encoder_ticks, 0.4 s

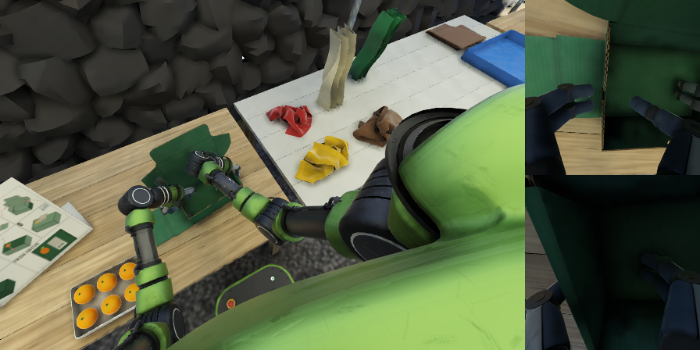R joints -22 20 69 -43 -98 -80, 562 -118 823, 1 -7 -100, -16 98 -7, 80, tips 0 -49 145, 12 48 146, -12 48 146. L joints -7 4 97 43 -81 101, 532 86 869, 18 -8 -98, 12 -99 10, 45, tips 0 31 129, 12 -31 131, -12 -31 131. Torso joints 680. Base. Head -29 60. Camera 87 -32 1669, 44 -24 -87, -48 -88 0
1798,2276,2833,1554,930,1138,80,0,-49,145,12,48,146,-12,48,146,1974,2093,3154,2532,1125,3198,45,0,31,129,12,-31,131,-12,-31,131,680,0,0,2048,1722,2734

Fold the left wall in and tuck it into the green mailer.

1789,2285,2792,1539,936,1168,87,0,-50,145,12,54,147,-12,55,147,2106,2087,3161,2575,964,3058,45,0,31,129,12,-31,131,-12,-31,131,679,0,0,2048,1722,2734
